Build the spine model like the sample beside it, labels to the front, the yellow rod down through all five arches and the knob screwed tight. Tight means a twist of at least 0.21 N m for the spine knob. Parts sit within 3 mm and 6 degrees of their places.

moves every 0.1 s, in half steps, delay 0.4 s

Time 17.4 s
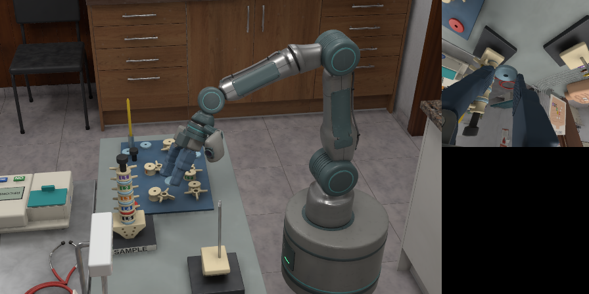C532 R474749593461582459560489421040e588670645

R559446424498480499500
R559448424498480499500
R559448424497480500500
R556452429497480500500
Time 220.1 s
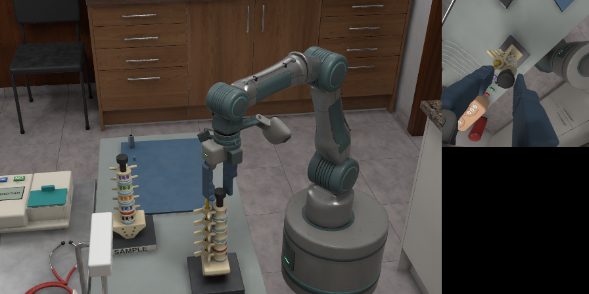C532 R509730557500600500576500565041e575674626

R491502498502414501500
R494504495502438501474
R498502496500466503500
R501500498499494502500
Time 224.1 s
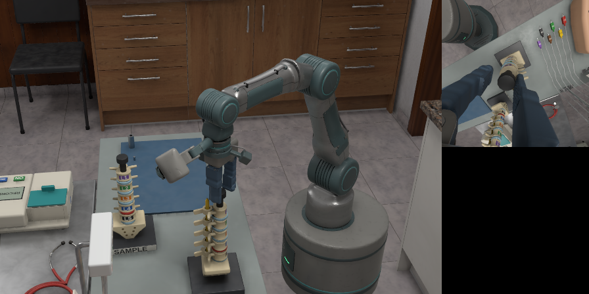C532 R503731551500600500442500418043e569676620

R507448508500500500537
R517432518
R530432533
R546444549
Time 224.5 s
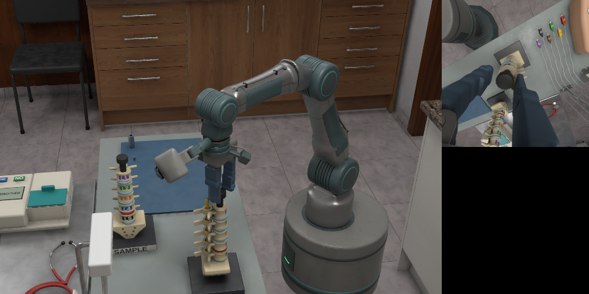C532 R503729550500600500442500418043e568677619

R554456558
R555464556
R545472546
R532478534
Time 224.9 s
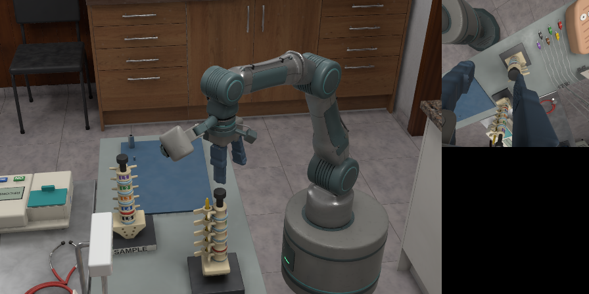C532 R507716555500600500442500418080e570676621

R519486522
hold
hold
hold
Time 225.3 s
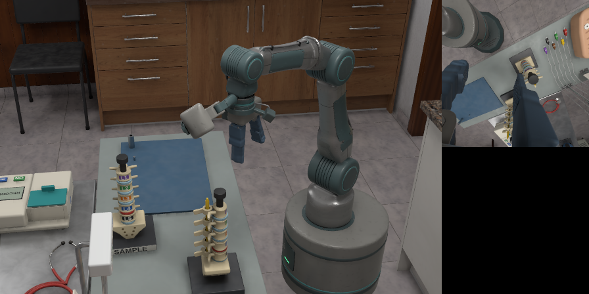C532 R518709566500600499442499418080e580672631

hold
hold
hold
hold
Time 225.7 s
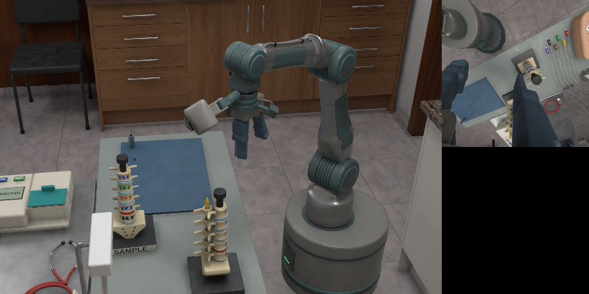C532 R519708567500600500442500418080e582671633

hold
hold
hold
hold
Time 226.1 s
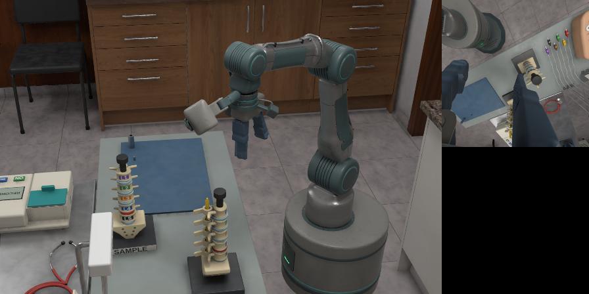C532 R519708567500600500442500418080e582671633

hold
hold
hold
hold
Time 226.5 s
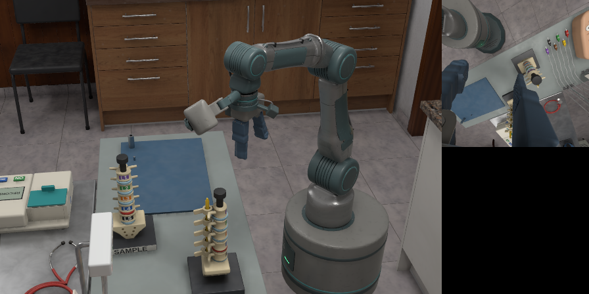C532 R519708567500600500442500418080e582671633

done
